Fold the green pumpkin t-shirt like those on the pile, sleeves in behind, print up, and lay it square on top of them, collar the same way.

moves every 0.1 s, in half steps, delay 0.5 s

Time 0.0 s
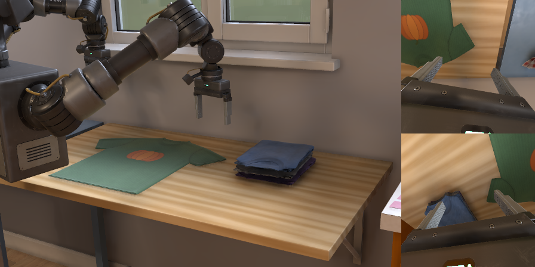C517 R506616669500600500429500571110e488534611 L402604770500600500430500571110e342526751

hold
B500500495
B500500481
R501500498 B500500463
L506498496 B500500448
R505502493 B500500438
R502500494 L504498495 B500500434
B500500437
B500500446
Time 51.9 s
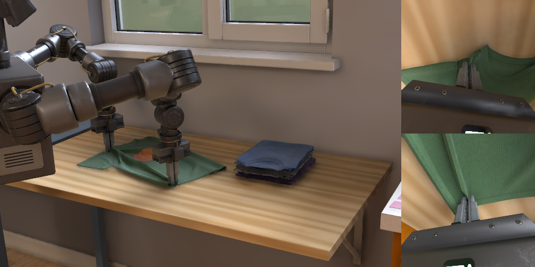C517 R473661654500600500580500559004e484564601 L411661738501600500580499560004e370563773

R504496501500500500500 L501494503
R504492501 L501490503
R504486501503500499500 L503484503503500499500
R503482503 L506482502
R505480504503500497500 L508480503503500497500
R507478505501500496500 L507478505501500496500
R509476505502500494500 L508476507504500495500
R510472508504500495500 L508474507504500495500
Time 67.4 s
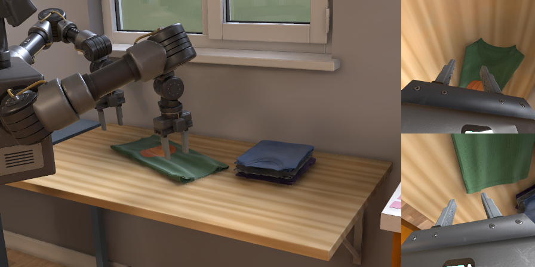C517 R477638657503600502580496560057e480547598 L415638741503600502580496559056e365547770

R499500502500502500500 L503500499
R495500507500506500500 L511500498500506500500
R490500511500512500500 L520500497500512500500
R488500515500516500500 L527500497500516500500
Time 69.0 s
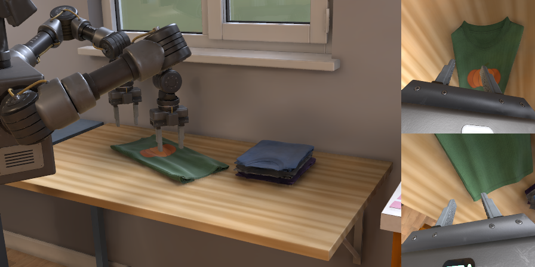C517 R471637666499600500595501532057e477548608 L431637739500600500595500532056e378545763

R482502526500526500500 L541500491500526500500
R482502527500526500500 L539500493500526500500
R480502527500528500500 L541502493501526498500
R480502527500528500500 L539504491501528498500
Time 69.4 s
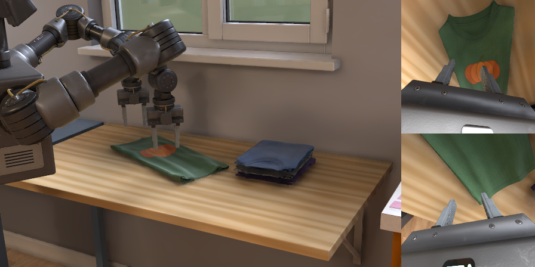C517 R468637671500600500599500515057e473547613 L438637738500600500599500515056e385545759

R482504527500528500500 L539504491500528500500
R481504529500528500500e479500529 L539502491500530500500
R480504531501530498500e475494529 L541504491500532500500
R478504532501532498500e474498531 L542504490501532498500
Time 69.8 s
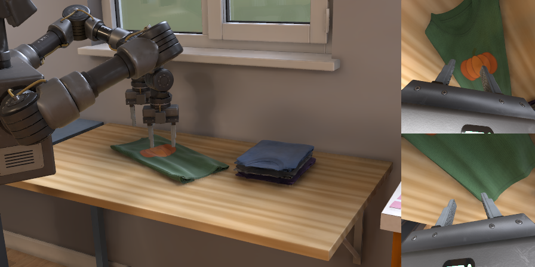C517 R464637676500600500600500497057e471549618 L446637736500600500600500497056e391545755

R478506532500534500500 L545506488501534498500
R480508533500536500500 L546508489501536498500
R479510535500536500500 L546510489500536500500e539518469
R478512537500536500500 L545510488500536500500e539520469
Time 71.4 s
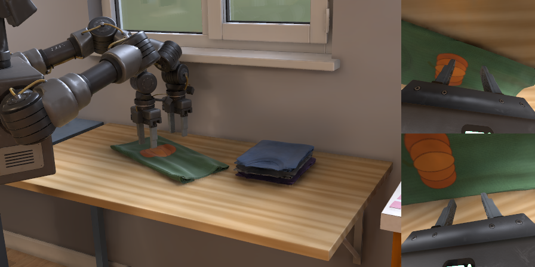C517 R450645700500600500565500424057e454558641 L476645728500600500565500424056e416556732

R497518503500502500500 L505518498500502500500
R499520504500502500500 L505520498
R499518504 L505520498501502498500
R499520504 L503520497
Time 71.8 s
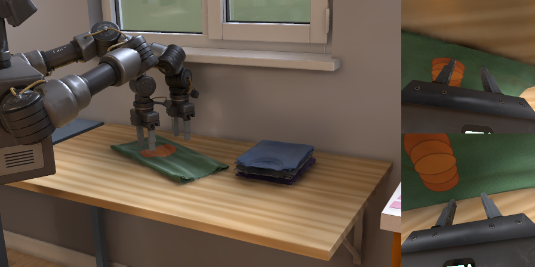C517 R449648702500600500562500421057e453560643 L478648727500600500561500421056e418559730

R497518501501502498500 L501518498502502501500
R497518501 L500518500
R498518499 L503518499
R500518500 L502516501
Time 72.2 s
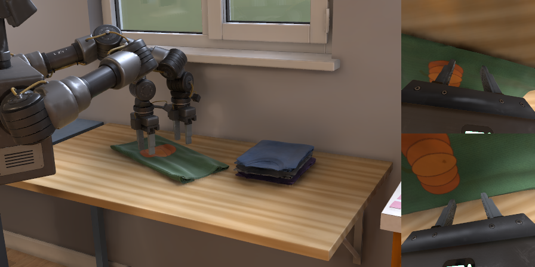C517 R449652703500600500560500420057e452563644 L479652727500600500561500420056e420562730

R500516500 L500514500
L500510500
hold
hold
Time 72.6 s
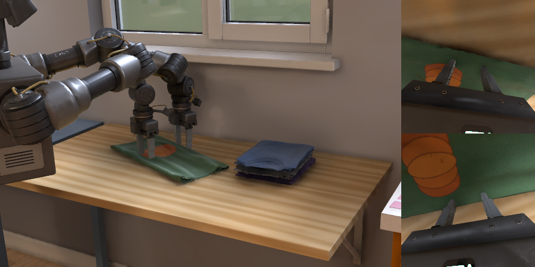C517 R448656703500600500560500420057e452566645 L480656726500600500560500420056e421564729

hold
R500502500 L498500499
R500504500 L500504500
R500506500 L500506500
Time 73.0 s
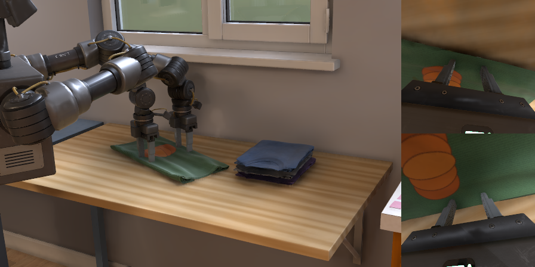C517 R448658703500600500560500420057e452567645 L480658727500600500560500420056e421566729

R500506500 L500508500
R500506500 L500508500
R500506500 L500508500
R500506500 L500508500
R500508500 L498508499
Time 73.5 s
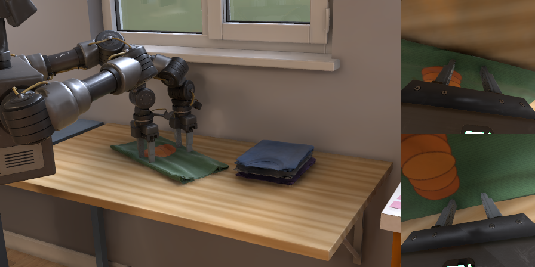C517 R448658703500600500560500420057e452568645 L480658727500600500560500420056e421566729

R500508500 L498508499
R500506500 L500508500
R500506500 L500508500
R500506500
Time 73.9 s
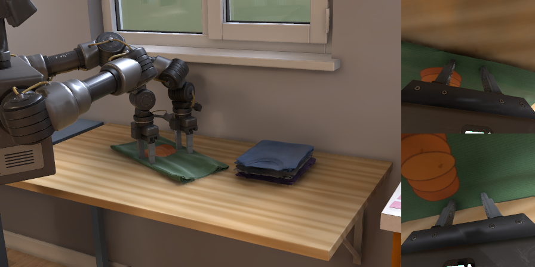C517 R448659703500600500560500420057e452569645 L480660727500600500560500420056e421567729

hold
hold
R500504500499500502490 L500508500500500500490
R500506500499500502490 L500508500500500500490
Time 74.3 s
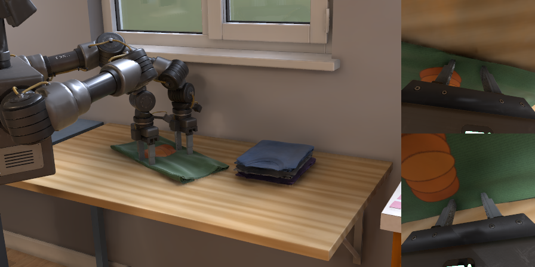C517 R448660703500600500560500420057e452569646 L480660727500600500560500420056e421568729

R500506500500500500490 L498508499498500499490
hold
L500508500499500502504
L500508500
hold
R503506499499500502504
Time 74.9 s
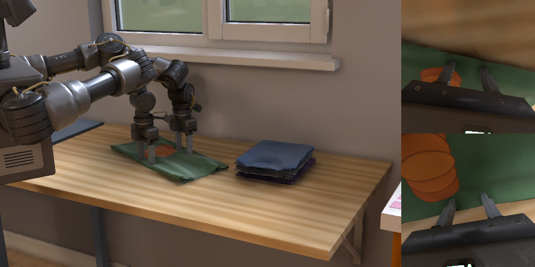C517 R448660703500600500560500420057e452570646 L480660726500600500560500420047e421568729

R502506501499500502497 L499508502500500500490
L500508500500500500490
R500508500 L500508500500500500490
L500508500500500500504
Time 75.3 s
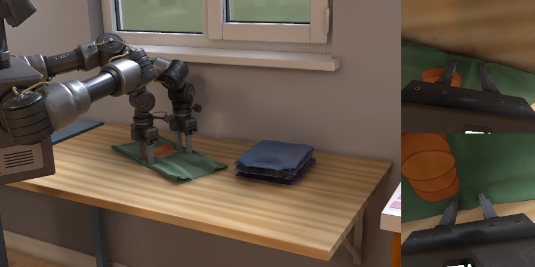C517 R448660703500600500560500420047e452570645 L480660726500600500560500420051e421568729

R500506500
hold
hold
hold
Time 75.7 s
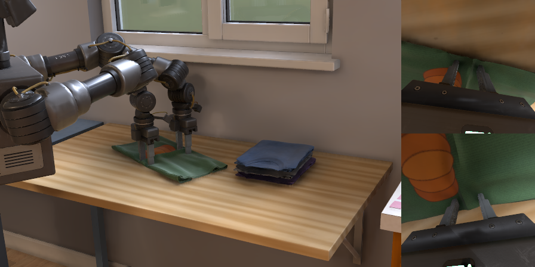C517 R448660703500600500560500420044e452570645 L480660726500600500560500420036e421568729

R500506500500500500492 L499510502500500500491
hold
L499508502
R502508501498500499503
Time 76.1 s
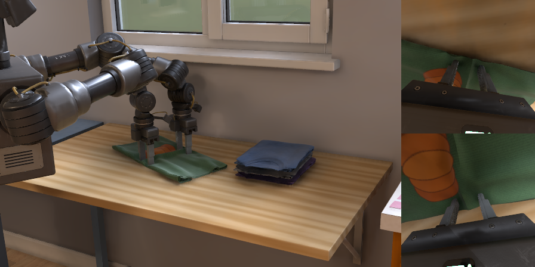C517 R448660703500600500560500420044e452570645 L480660726500600500560500420045e421568729

R502508501498500499496 L500508500500500500496
hold
R502506501
hold
R503506499500500500493 L499510502499500502493
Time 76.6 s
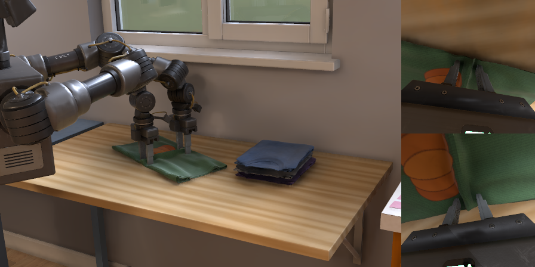C517 R448660703500600500560500420036e452570646 L480660726500600500560500420036e421568729

hold
R500508500
hold
R500506500499500502494 L500508500500500500495
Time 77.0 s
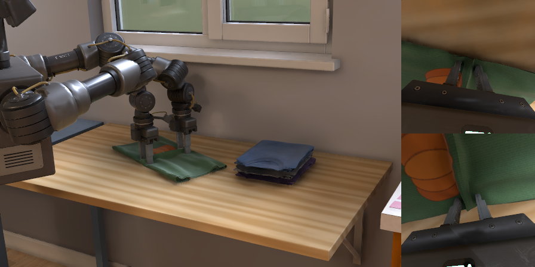C517 R448660703500600500560500420033e452570646 L480660726500600500560500420032e421568729

hold
R502508501500500500494 L501510503500500500493
R502506501500500500500
R502506501500500500493 L499510502500500500495
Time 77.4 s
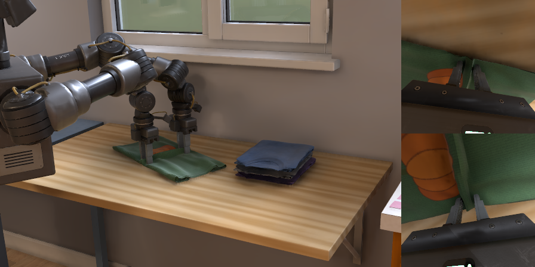C517 R448660703501600500560500420026e452570646 L480660726500600500560500420026e421568729

hold
R503508499500500500497 L499508502500500500494
L499508502500500500494
L499510502
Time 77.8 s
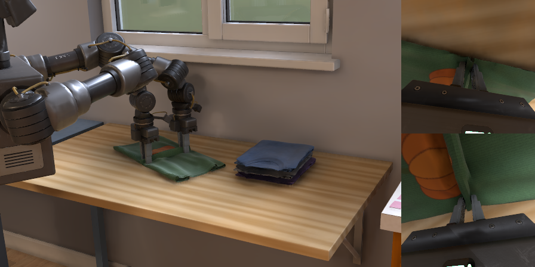C517 R448660703500600500560500420016e452570645 L480660726500600500560500420015e421568729

hold
hold
R503506499
hold
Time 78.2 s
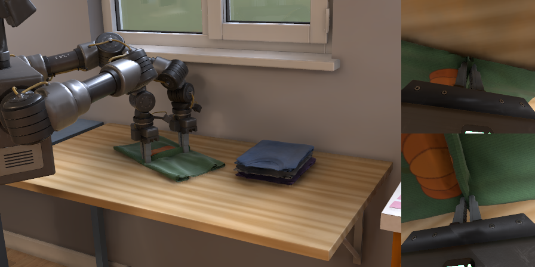C517 R448660703500600501560501420008e453570645 L480660726501600500560500420008e421568729

hold
R503508499
L499508502
hold
L499510502
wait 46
R502506501498500499497 L499508502499500502497
hold
R503502499498502499497 L499504502499502502497
R503498499 L499500502
R501492498 L499496502502502501497
R500488500 L500490500502500501497
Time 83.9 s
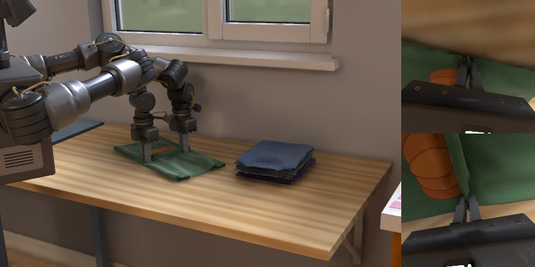C517 R448660703500600501560501420007e452570645 L480660726501600500560499420008e421568729

R500484500 L500484500
R500484500 L500482500
R500482500 L500480500
R501482498 L500480500
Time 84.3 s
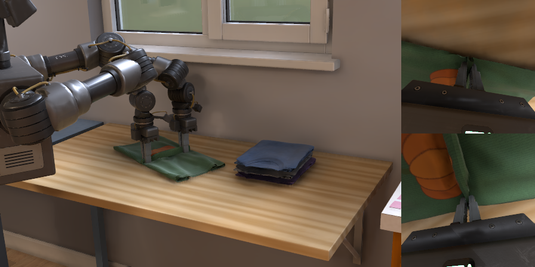C517 R448660703500600500559500419006e452569645 L480660726500600500559500419008e421567729

R501478498 L500478500
R499478497 L499478497
R498476499 L499476497
R498474499 L500474500
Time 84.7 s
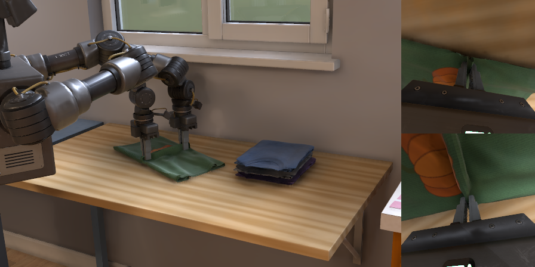C517 R448657703500600500559500419006e452567645 L480657727500600500559501419008e421565729

R500472500 L500472500
R498472499 L501472498
R498470499 L499470497
R499468497 L498468499
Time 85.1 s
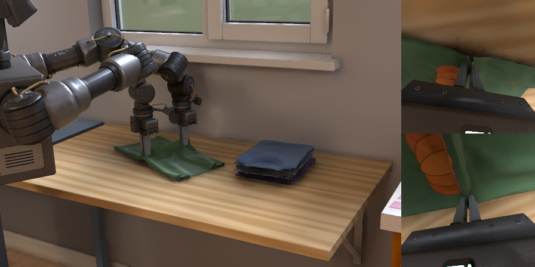C517 R448652703500600500559500419006e452564644 L480652726500600500559501419008e420562729

R501466498 L498466499
R501464498e494468494 L501464498
R498462499e489460494 L499462497
R499462497e489462494 L499462497
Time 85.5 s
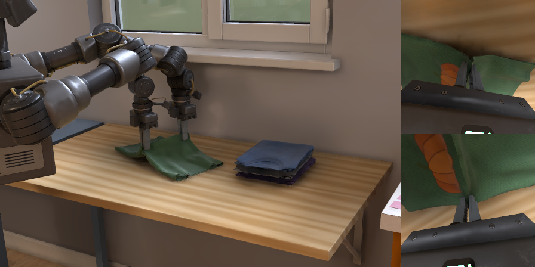C517 R448647703500600500559500419006e452560644 L480647726500600500559500419008e420559728

R497460497 L499458497
R497456497 L497458497
R498452495 L495452496
R496450492e490460488 L494448494498498499500
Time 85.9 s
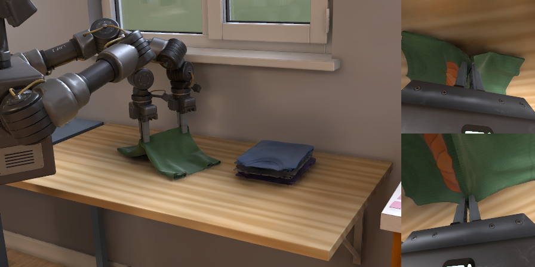C517 R448640703500600500559500419006e451554643 L479640726500600500559501419008e419555728

R494446492499498502500e486454486 L492446493
R493444491e485452484 L492444493500498500500
R493442489500498500500 L490442492500498500500
R491444488500496500500 L491444490500496500500
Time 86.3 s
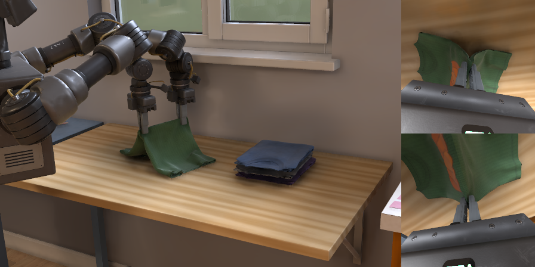C517 R448630702500600500559500419006e449548641 L479630725500600500559500419008e417549726

R492444487 L490444492500496500500
R492446487500496500500e485458482 L491446490500496500500e485460482
R493448485500496500500e482454479 L489448490500496500500e484456479
R493452483500496500500e482458479 L488452487500494500500e487460483
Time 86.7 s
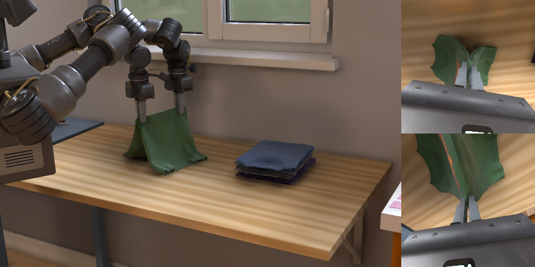C517 R447620701500600500560500420006e446539638 L477621724500600500560500420008e415542725

R493456483500494500500 L490454488500494500500e486470485
R498458482500492500500 L491456490500492500500e486470485
R499460478499490502500 L489460490500490500500e485468484
R501456475500488500500 L487458489500486500500e484468486
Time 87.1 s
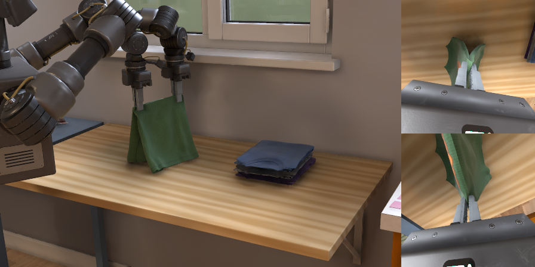C517 R445609698500600500563500422006e444531634 L475609722500600500562500422008e412535722

R499458472500484500500 L485458488499484502500e484472486
R502460471500482500500 L486460486500482500500e486474486
R504464470498480499500 L486464486500480500497e483472488
R505468468498480499500 L484468486500480500500
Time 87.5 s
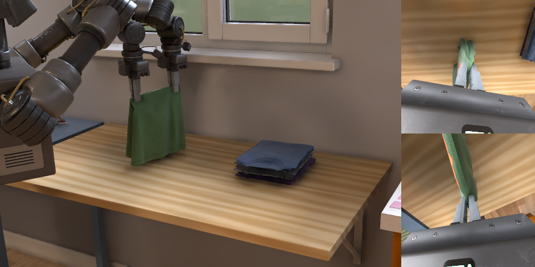C517 R444602695500600500566500425006e442524630 L473602721500600500566500425008e409528720

R505470468500480500500 L482470485500478500500
R506476466499478502500 L482474485500478500497e482480496
R508480467499478502500 L483480483500478500500e481478495
R508484465500478500500 L481484482499478502500e482482498
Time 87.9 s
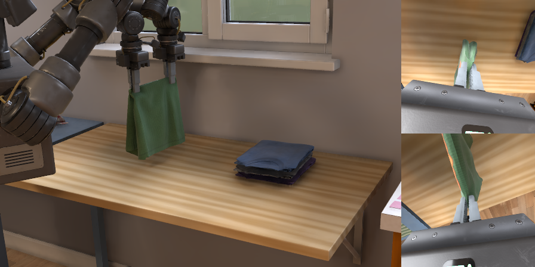C517 R445594689500600500574500433006e442518624 L471594718500600500574500433008e406523717

R509488463500476500500 L480488478497476501500e482484502
R510490461500474500500 L481490476498474499497e481484506
R512492460500472500500 L480492474500472500500e482484504
R513492458500472500500 L480490472500472500500
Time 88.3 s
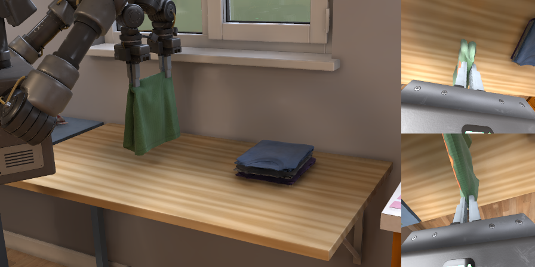C517 R446588682500600500584500446006e442514617 L467589715500600501584500446008e402519716

R516492457500470500500 L479492471500470500500
R518492456500470500500 L477492468500470500500e482486502
R517492457500470500500 L477494468500470500500e484486498
R517494459498470499500e515494463 L476494466500468500497e485488499
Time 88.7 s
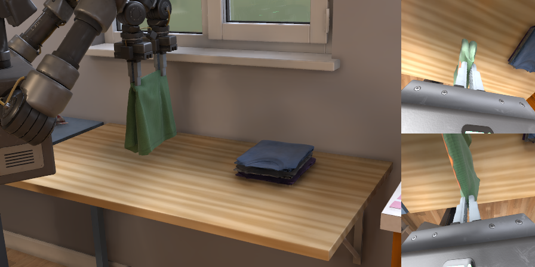C517 R448587674500600500592500462006e445510610 L463587710500600500592500462008e398515717

R517494459498470499500e515496465 L479494465500468500500e487490502
R517496464500470500500e510494465 L478496467499470502500e486486497
R518498468500472500500 L479498469499472502500e487490500
R515498471500472500500 L479498471500474500500e490494505
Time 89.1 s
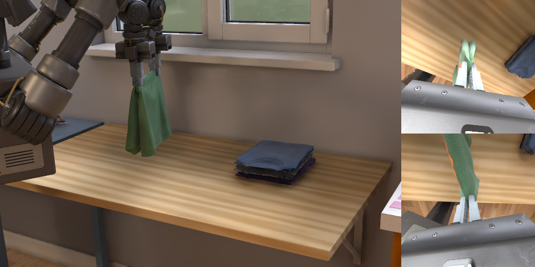C517 R451585667500600500598500478006e447508601 L459586705500600500598500478007e395513718

R511498474500474500500 L480498472500476500500e492498506
R511498476500476500500 L479498475498476499500e489494500
R512498479500480500500 L481498476500478500500e488492498
R509498480500480500500 L483498477500480500500e490490499
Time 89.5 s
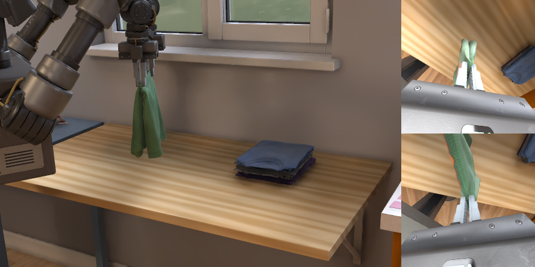C517 R455585659500600500600500500006e450507594 L454585698500600500600500501007e393511718

R509500482500480500500 L483500477499480502500e494494500
R508500484498480499500 L483500477499480502500
R509500486498482499500 L484500479500482500500
R507500487500482500500 L486498480500482500500
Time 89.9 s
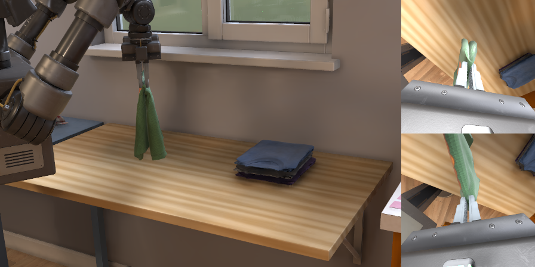C517 R456584655500600500599500514006e450506589 L451585694500600500599500515007e390510718

R507500487500484500500 L486500480498484499500
R507500487500484500500 L486500480500484500500
R506500489500484500500 L487500483500484500500
R505500491500486500500 L489498483500484500500
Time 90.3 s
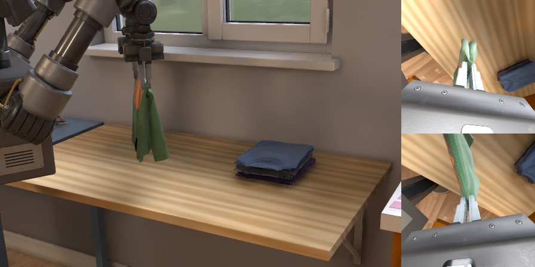C517 R458584651500600500596500527006e450505587 L447585689500600500596500527007e390509718

R505498491500486500500 L488500485500486500500
R505498493500488500500 L488500485500488500500
R503498492500488500500 L490500486499488502500
R503500492500488500500 L490500486499488502500
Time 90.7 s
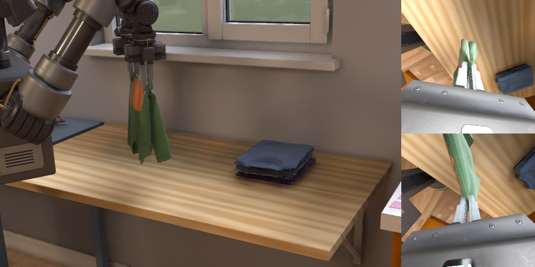C517 R460585649500600500592500539006e451505584 L444585685500600500592500539007e389509719

R502500494500488500500 L491500488500490500500
R504500495500490500500 L491500488500490500500
R503500497500492500500 L493500491500490500500
R501500496500492500500 L493500491500492500500
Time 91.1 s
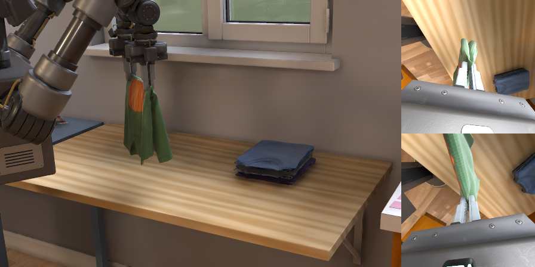C517 R460584648500600500589500545006e450504583 L443585683500600500589500545007e389509719

R501500496500492500500 L494498492500492500500
R501498496500494500500 L494498492500492500500
R501498498500496500500
hold
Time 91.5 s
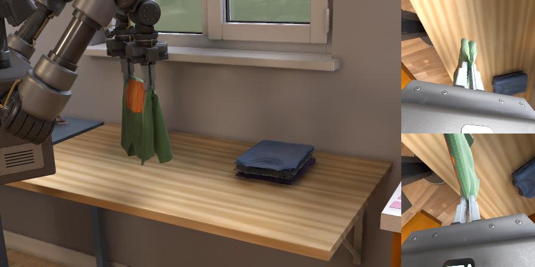C517 R461584647500600500586500551006e450504582 L441585680500600500586500551007e390509719

hold
hold
hold
hold
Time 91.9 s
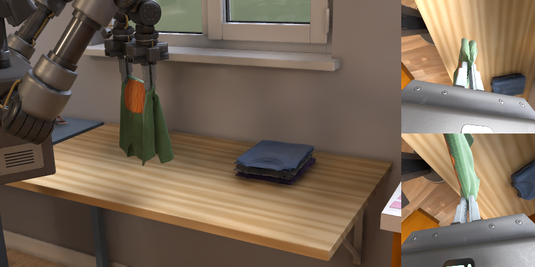C517 R461584646500600500584500554006e450504581 L440584679500600500584500555007e390509719

hold
hold
hold
hold
hold
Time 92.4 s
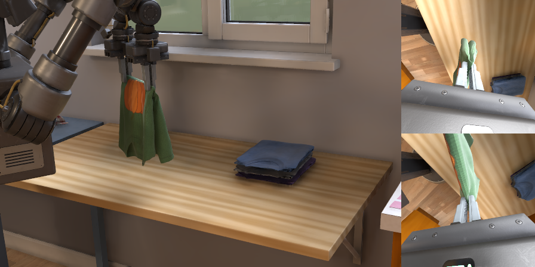C517 R461584646500600500584500554006e450504581 L440585679500600500584500555007e390509719

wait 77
B500500496
B501500488
B501500477
R501500496 B501500467
L501500496 B502500458
B503500449
R501500498 L501500498500500500500 B503500441
L501500498 B503500435
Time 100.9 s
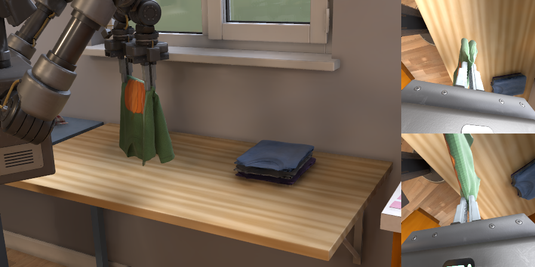C517 R462584644500600500585500553006e449504578 L441584677500600500585500553007e393509718

B504500429
R499500497 B504500423
B504500419
B504500417
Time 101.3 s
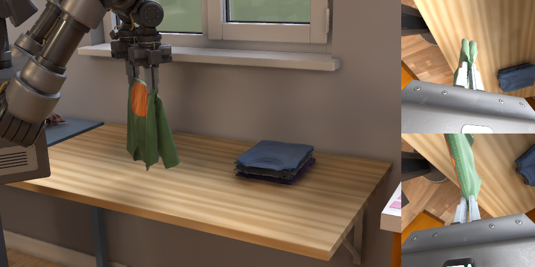C517 R465584630500600500591500541006e443504565 L449585665500600500591500541007e408509711

R498498499500502500500 B504500417
L498500499500502500500 B504500417
B504500418
B504500421
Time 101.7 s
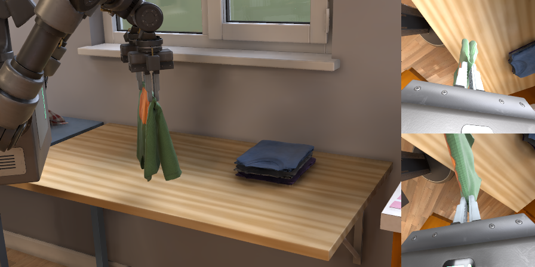C517 R466584606500600500598500521006e431504547 L458585644500600500598500521007e428509697

L500498500 B504500425
L499498502500500500497 B504500430
B503500436
B503500444
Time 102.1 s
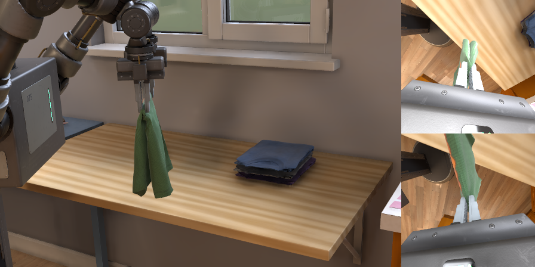C517 R460584576500600500600500494006e413504530 L462585615500600500600500494007e446509677

L499500502 B502500453
R501500503 B502500462
L501500503 B501500471
B501500482
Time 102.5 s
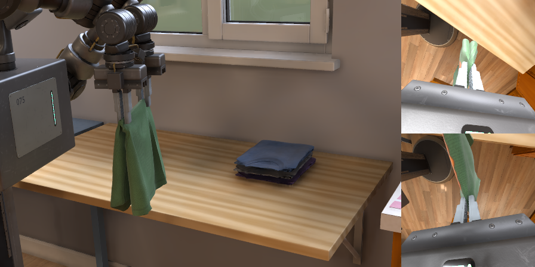C517 R451584557500600500597500475006e394504520 L461585595500600500597500476006e457509657

hold
R501498503 L501500504 B505500499
B513500501
B523500500
